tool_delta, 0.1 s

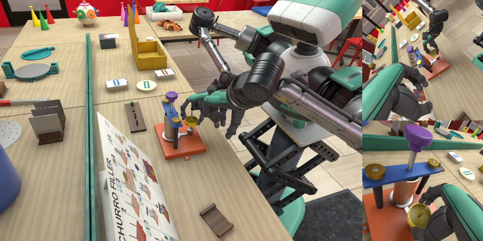R 65 588 753, -15 96 -24, -84 0 54, 50, tips 15 15 124, 24 80 125, 7 80 125, -10 43 56, -22 42 50. L 121 374 448, 0 100 -1, 33 -1 -94, 30, tips 15 -24 125, 24 -69 125, 7 -69 125, -10 -40 66, -21 -39 60. Base. Camera 690, 2 62 78, 100 -4 0

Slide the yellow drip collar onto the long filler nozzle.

R493499524500501500485t501513498i499492499m500492499r500500500l501499500 L500500501500500500501t500500500i500500500r500500500l500500500 B500500500
